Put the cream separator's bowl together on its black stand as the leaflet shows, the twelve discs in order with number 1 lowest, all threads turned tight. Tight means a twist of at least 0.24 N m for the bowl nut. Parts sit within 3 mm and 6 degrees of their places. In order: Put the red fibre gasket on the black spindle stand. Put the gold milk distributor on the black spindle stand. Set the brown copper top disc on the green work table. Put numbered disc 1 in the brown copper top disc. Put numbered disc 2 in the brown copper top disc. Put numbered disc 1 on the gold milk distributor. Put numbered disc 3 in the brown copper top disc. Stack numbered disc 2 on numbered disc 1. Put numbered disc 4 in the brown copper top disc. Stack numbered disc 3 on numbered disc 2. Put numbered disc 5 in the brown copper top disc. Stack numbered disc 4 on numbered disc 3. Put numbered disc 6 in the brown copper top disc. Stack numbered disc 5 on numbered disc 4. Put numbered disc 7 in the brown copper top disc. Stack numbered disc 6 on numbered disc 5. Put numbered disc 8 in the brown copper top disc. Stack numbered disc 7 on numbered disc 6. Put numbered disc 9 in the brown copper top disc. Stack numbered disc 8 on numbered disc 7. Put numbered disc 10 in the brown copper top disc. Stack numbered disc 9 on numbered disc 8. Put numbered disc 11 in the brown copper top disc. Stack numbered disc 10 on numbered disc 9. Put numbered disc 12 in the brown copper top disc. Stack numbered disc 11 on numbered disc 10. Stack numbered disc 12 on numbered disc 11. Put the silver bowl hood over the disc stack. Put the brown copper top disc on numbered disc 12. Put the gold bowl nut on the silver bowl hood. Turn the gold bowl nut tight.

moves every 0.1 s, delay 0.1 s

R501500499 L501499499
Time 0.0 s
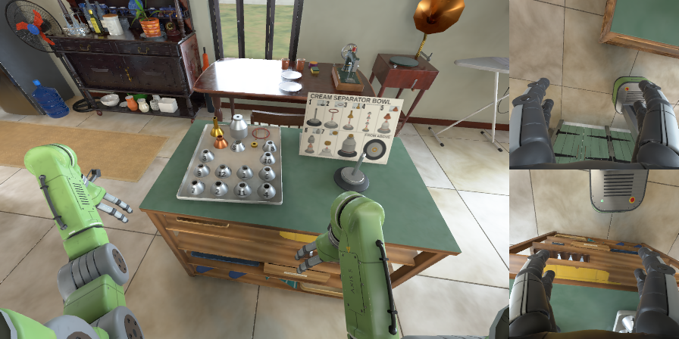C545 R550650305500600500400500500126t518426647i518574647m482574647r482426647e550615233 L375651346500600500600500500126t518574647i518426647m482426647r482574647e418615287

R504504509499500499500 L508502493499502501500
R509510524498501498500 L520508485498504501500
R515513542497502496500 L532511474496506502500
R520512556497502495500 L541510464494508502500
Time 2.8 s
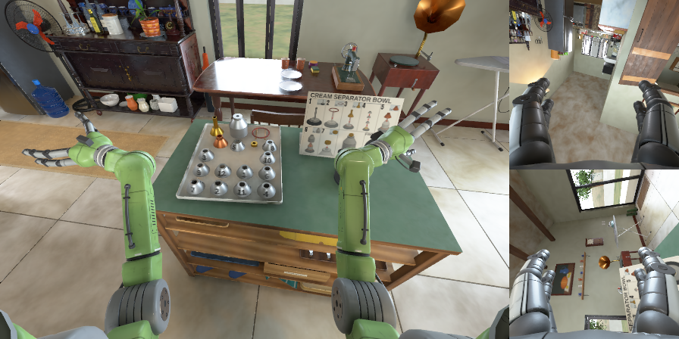C545 R615579376584482552513598514126t518426647i518574647m482574647r482426647e553622273 L374579370413482545453504412126t518574647i518426647m482426647r482574647e444622273

R476469521501485481500 L534469529489515525500
R473472521500485482500 L537473529489514525500
R470476520499484482500 L540477528489514525500
R467480520498484482500 L542480527488514525500
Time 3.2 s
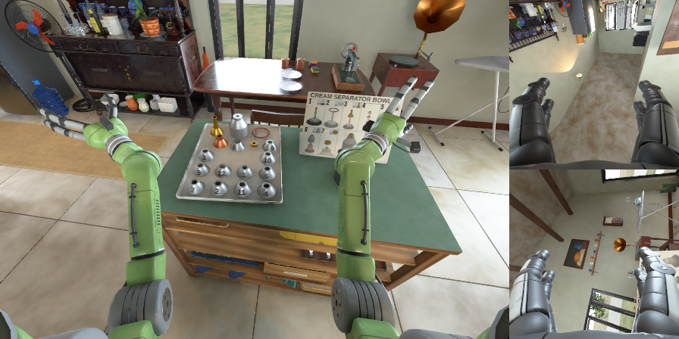C545 R605569384568466565531594517126t518426647i518574647m482574647r482426647e554623273 L388569381430465562442476422126t518574647i518426647m482426647r482574647e445622273

R465485519497483483500 L543485525488513526500
R463488518496483484500 L544488523488513526500
R462493517495484484500 L546494522488513525500
R461498517494484484500 L546498520488512525500
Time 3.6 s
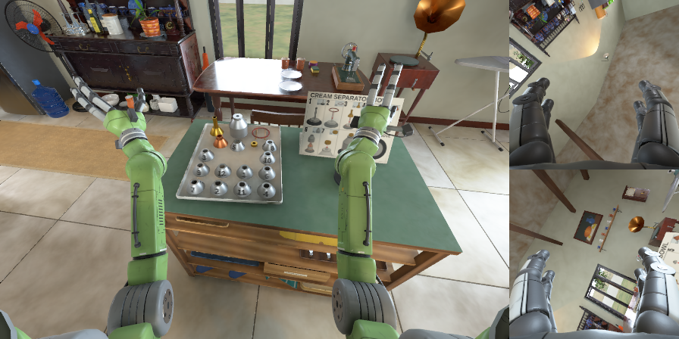C545 R590564393543458580547586520126t518426647i518574647m482574647r482426647e553622272 L407564392456457579445443439126t518574647i518426647m482426647r482574647e446620272

R460503516492483484500 L546503519487512526500
R460507514491484485500 L545507517487512526500
R466509510492486487500 L539509512489511522500
R474509506493489490500 L529510507491508517500
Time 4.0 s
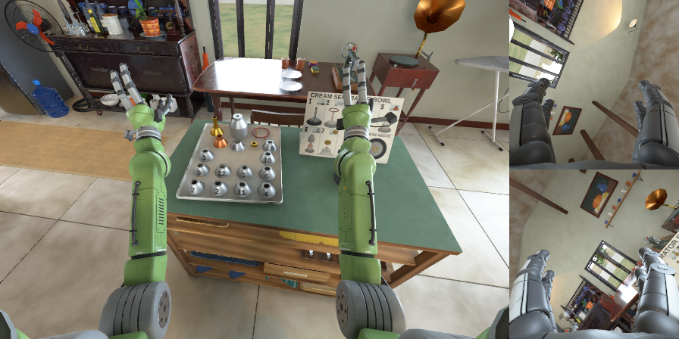C545 R574567400517461591559578522126t518426647i518574647m482574647r482426647e553614269 L425567399483461591461418458126t518574647i518426647m482426647r482574647e447613269

R479509504494491493500 L522510505493507514500
R481509504494492493500 L520510505493506513500
R478513505493491492500 L522513505492507515500
R474519505489489490500 L528519505490508519500
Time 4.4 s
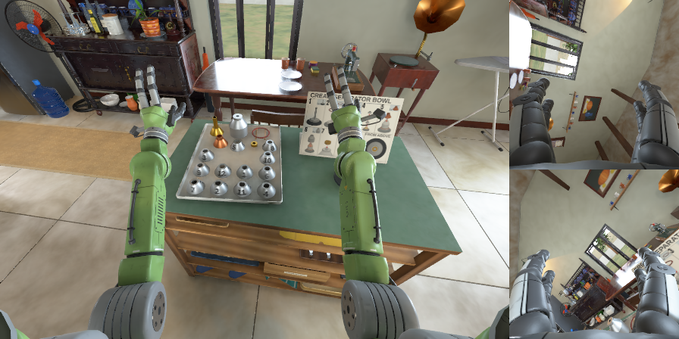C545 R565571402503468595565573523126t518426647i518574647m482574647r482426647e553607268 L435572402498469595476408469126t518574647i518426647m482426647r482574647e447607268

R472526504486488489500 L530526505488509522500
R473532502485488488500 L530530503486509524500
R473535500484488487500 L527533500486510525500e499507503
R473537497483488487500 L523536497486510525500e499512504
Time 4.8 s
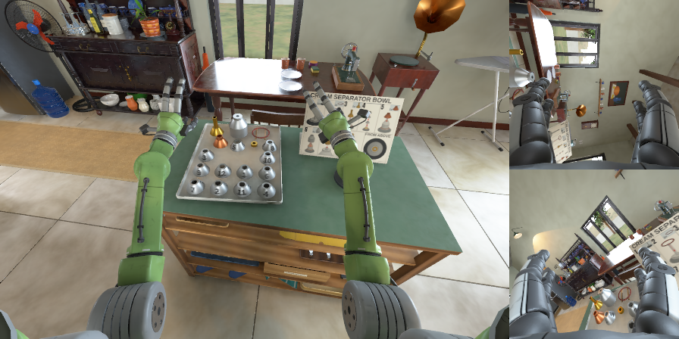C545 R553585404483489598573566520126t518426647i518574647m482574647r482426647e553607267 L448585404517489598506401488126t518574647i518426647m482426647r482574647e447608268

R472537494483489487500 L518538494486510525500e499514505
R470537490483489488500 L514538491486509525500e499514505
R469532486483488487500e499501501 L509532487486509526500e499511504
R469527481484488486500 L504528483487508526500
